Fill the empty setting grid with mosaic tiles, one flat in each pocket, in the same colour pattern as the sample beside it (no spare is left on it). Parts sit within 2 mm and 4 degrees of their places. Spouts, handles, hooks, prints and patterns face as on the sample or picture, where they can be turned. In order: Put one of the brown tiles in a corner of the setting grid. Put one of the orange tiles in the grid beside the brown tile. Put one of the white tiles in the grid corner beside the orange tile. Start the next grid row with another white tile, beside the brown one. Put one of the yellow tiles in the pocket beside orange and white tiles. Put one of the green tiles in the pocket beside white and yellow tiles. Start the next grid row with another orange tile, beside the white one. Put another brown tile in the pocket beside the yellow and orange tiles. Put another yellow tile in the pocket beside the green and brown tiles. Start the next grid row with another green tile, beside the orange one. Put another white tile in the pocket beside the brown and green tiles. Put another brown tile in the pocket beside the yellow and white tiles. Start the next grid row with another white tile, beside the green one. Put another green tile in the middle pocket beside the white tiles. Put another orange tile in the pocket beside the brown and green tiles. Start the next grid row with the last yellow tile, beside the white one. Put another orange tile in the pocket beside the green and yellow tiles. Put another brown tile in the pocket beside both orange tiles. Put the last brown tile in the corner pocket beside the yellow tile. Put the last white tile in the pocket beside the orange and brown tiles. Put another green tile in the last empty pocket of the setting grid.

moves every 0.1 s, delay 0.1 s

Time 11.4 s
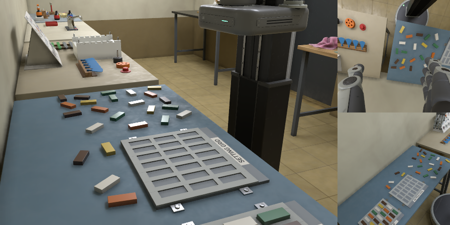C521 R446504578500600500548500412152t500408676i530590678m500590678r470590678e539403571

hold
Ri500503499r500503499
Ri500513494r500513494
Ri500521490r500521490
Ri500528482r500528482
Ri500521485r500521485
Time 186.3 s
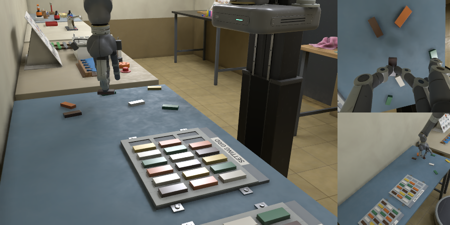C521 R453586522501600505494495600001t500486676i530602674m500510678r470597676e506434535

R538496463501495499500
R538497463501495499500
R538498463501496499500e518493480
R538499464500496499500
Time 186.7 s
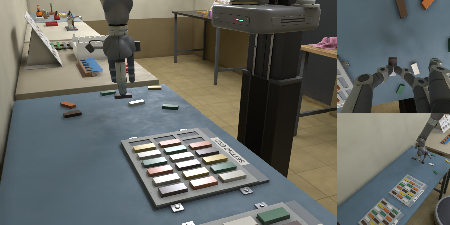C521 R470584506501600506487494599001t500486676i530602674m500510678r470597676e515430525

R538500464500495500500
R538501464500495500500
R539502463501496499500
R538502464501496499500
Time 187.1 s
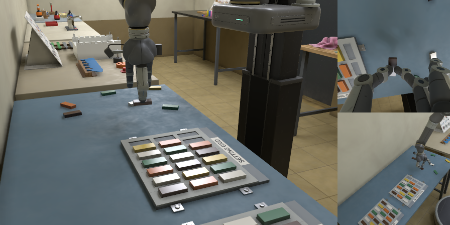C521 R485585491501600506481494598001t500486676i530602674m500510678r470597676e522429517

R538503464500495499500
R538505464500495499500
R538506464500496500500e519507478
R537508464500496500500e519508478
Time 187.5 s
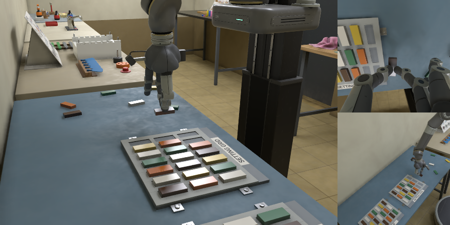C521 R502586475502600508475493596001t500486676i530602674m500510678r470597676e531430507

R533510468501495500500e517511478
R528511473501495500500
R521511481500496499500
R514511488500496499500
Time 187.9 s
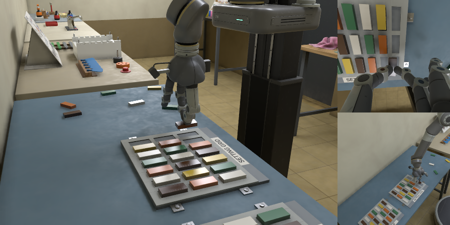C521 R517590461501600509468491594001t500486676i530602674m500510678r470597676e539435497

R507509493
R503507497499499500500
R501504499
R500501501500500500500
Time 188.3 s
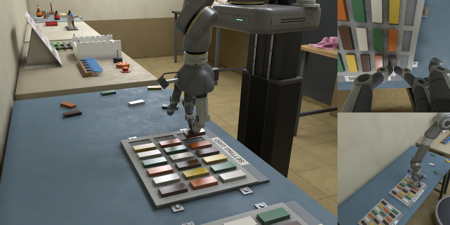C521 R521595457501600509464492593001t500486676i530602674m500510678r470597676e540439493

hold
R500500500
hold
hold
R499504500
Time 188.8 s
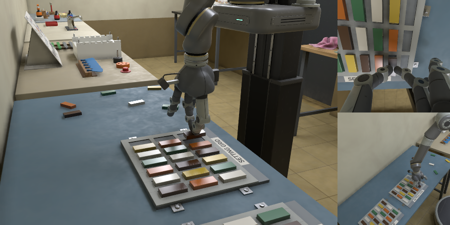C521 R521595457501600509464492593001t500486676i530602674m500510678r470597676e540439493

R499508501
R499507500
R499504499
R499503499
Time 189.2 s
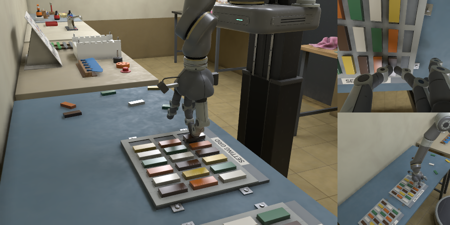C521 R521598457501600509464492593001t500486676i530602674m500510678r470597676e540441492

R499502499499500500500
R500502501496500500500
R500502503494500500500
R500501503494500500500
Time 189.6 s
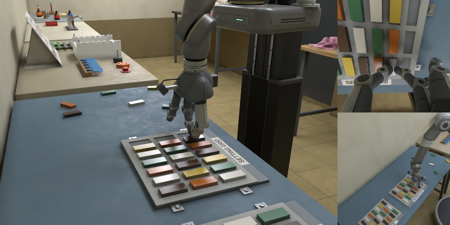C521 R521599457501600507464494593001t500486676i530602674m500510678r470597676e539441492

R500501502496500500500
R500501501498500500500
hold
hold
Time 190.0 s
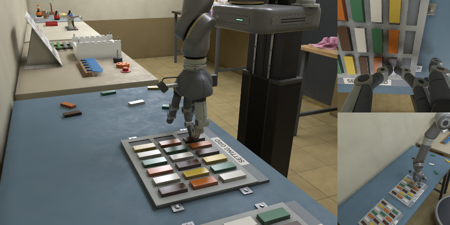C521 R521599458501600500464500593001t500486676i530602674m500510678r470597676e536440494

hold
Rt500504497i500509494m500493496r500506496
Rt500496499i500518487m500503499r500519488
R500500500t500491500i500516489m500510500r500521487
Rt500491500i500520484m500512500r500519487
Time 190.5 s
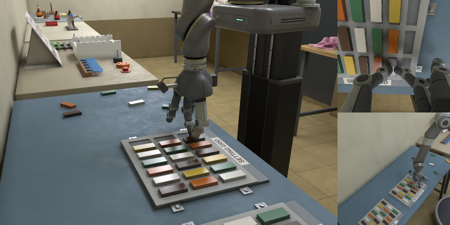C521 R521599458501600500464500593002t500485675i530610669m500511677r470608670e536440494

Ri500513489r500513490
Ri500506495m500504500
Ri500502498
R500499501
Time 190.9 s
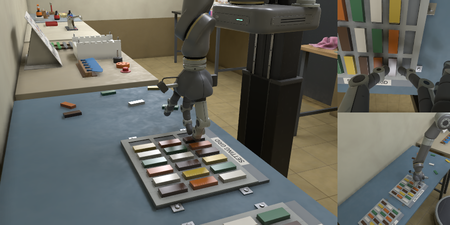C521 R521599458501600500464500593021t500477676i530624657m500521678r470623658e536440494

R500496501500499500500
R499492501i500503497
R494486504500499500500
R487480508500498501500
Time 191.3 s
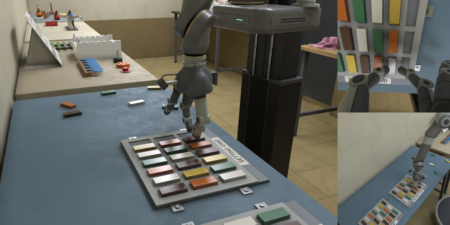C521 R520597458501600500463500593021t500477676i530622660m500521678r470625657e537438495

R475478513
R466480518501499500500
R460484521501498499500
R458488522e475495525
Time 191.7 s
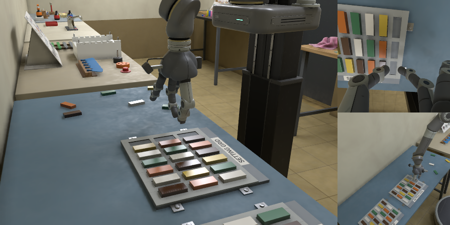C521 R508587465500600501461499592021t500477676i530622659m500521678r470625657e534432503

R458491523500498500500
R456493523
R457495523500499500500
R457497523500498500500
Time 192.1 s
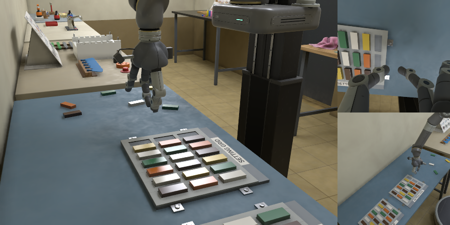C521 R489584475500600501458499591021t500477676i530622659m500521678r470625657e523431514

R456499524
R456500524501499501500
R456501523501499501500
R457502523500498500500e478511519
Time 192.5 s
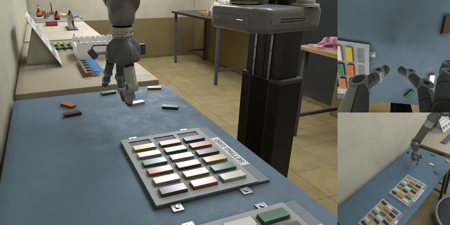C521 R467583486500600501456499590021t500477676i530622659m500521678r470625657e512434523

R457503524500498500500e477513520
R456504524500499501500e479514517
R457506522500499501500
R458507522500498501500
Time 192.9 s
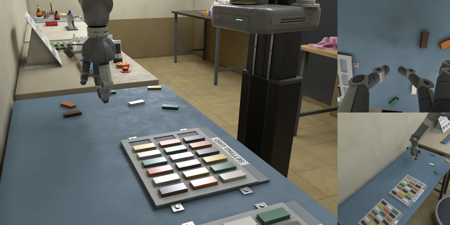C521 R447585497500600501454499589021t500477676i530622659m500521678r470625657e501441531

R457508523
R458510523500499500500
R463512521500498500500
R468513517500498501500
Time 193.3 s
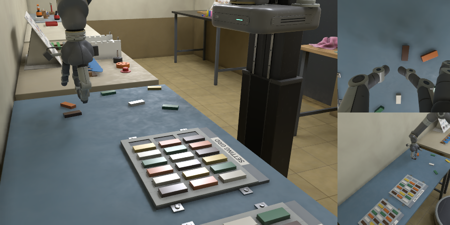C521 R429590507500600502451499587021t500477676i530622659m500521678r470625657e493452537

R476513512
R484512508500499501500
R492510505
R497507502500499501500
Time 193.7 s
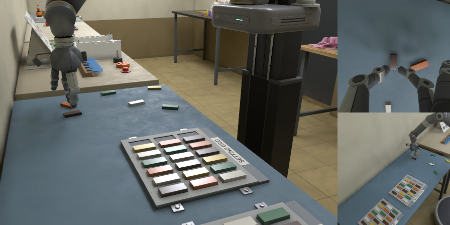C521 R421595511500600502450499586021t500477676i530622659m500521678r470625657e488459538

R499503500
hold
hold
R500507499t500504500i500502498m500497500
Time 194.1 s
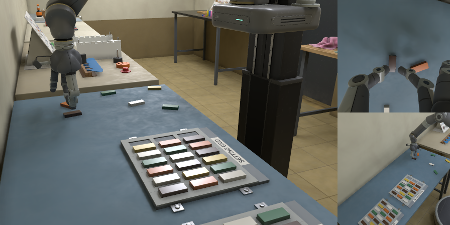C521 R421596511499600502449498586021t500477676i530622659m500521678r470625657e488460538

R500512499m500496500
R500513499500501500500t500504500m500496500
R499509500t500504500i500503497m500496500
R500505500t500504500m500496500
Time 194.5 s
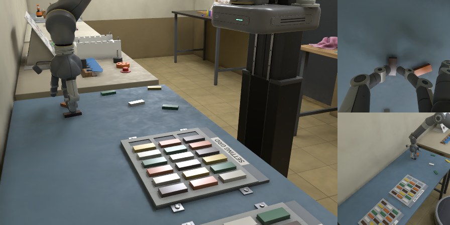C521 R421601510499600502450498586013t500481676i530621660m500517678r470625657e487463537

R500502500t500504500m500496500
Rt500504500m500496500
Rt500504500m500496500
Rt500504500m500495500
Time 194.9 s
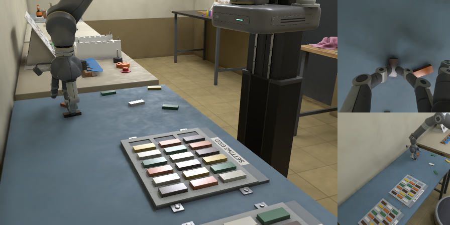C521 R421601510499600502450498586007t500484676i530621660m500514678r470625657e487464537

Rt500505500m500495500
Rm500498500
R501501500t500504500m500500499
R501500500t500501499m500496498
R501497500t500504498i500501499m500491496r500497502
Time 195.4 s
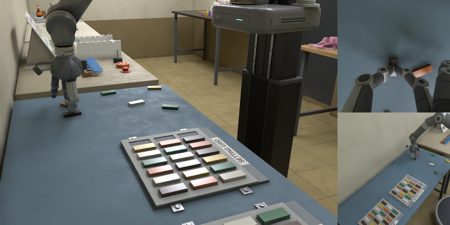C521 R421601510499600501450498587001t500488676i530621660m500512679r470625657e487463537

R503491498501501500500t500506497i500497503m500486495r500493506
R507485493501502500500i500493505r500492507
R515481486501502500500i500492506m500487495r500492506e509482495
R521480481501502500500i500492506r500492506e513479490
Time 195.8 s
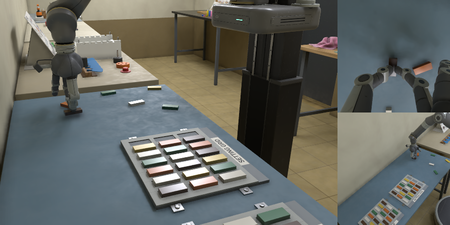C521 R423597508499600502452497588001t500487676i530616665m500511679r470619662e490458536

R528483475501501500500i500492505r500492506e517478483
R533486470502501500500i500493505r500492505e518480480
R534489468502502499500i500496503r500492505e518484479
R534491469501502499500i500495503
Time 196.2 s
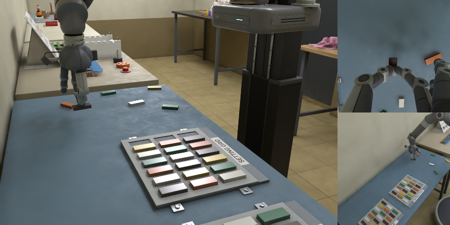C521 R436589497499600504454495589001t500487676i530607671m500511679r470609670e498449528

R535493469501502500500i500499500r500493504
R536495468501502500500i500501499r500494503
R536497467501502499500
R535499468501502499500r500496502
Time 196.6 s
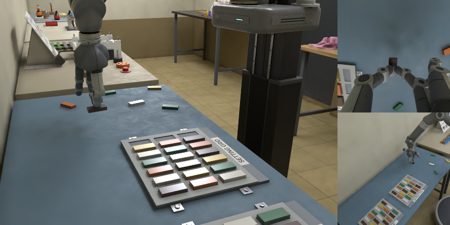C521 R450587484499600506456494590001t500487676i530601675m500511679r470602673e504445520

R535500469501502499500r500496502
R535501468
R535504467501502500500e516501480
R535506469501502500500
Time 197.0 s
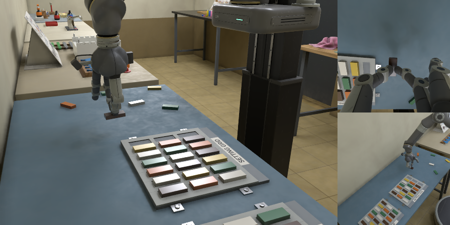C521 R466587470500600507459494591001t500487676i530603674m500511679r470597676e513443510

R532508472501502499500
R527510476
R520511481501502500500
R513511488
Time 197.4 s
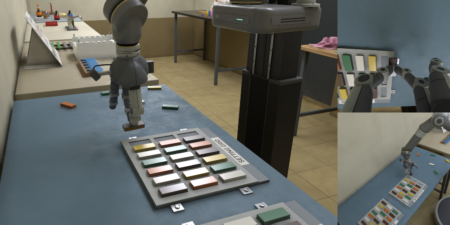C521 R481591457501600509462492592001t500487676i530603674m500511679r470596676e520447500

R507510494500501500500
R502507498
R500503500
R500501500
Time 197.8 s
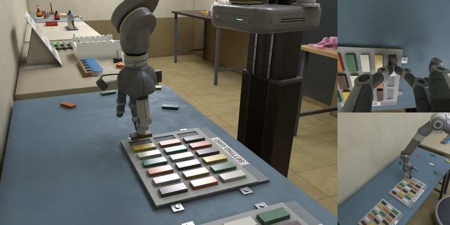C521 R484595454501600510463491593001t500487676i530603674m500511679r470596676e521449497

hold
hold
hold
R499504500
R499507499
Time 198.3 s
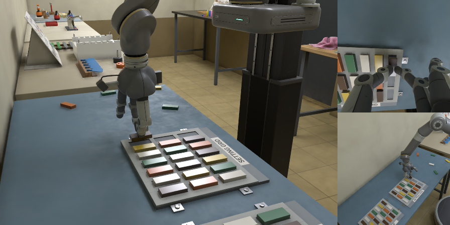C521 R484595454501600509463492593001t500487676i530603674m500511679r470596676e520450497

R499507499
R500505499
R500503500
R499502499499500500500
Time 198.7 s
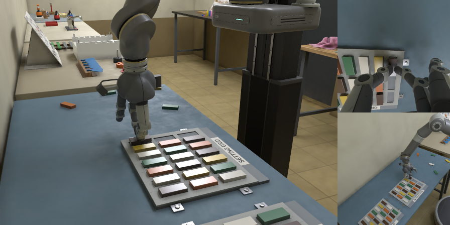C521 R484598453501600509463491593001t500487676i530603674m500511679r470596676e520452496

R499502500496500500500
R500502502494501500500
R501501503494500500500
R501501503495500500500
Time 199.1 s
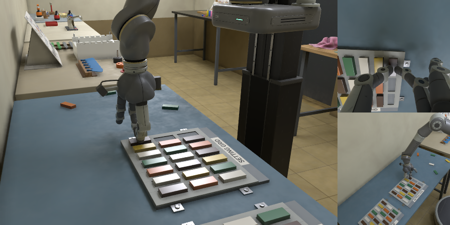C521 R483599454500600503464497593001t500487676i530603674m500511679r470596676e518450499

hold
hold
hold
Rt500506497i500507496m500489495r500501499
Rt500500498i500509494m500497497r500513493
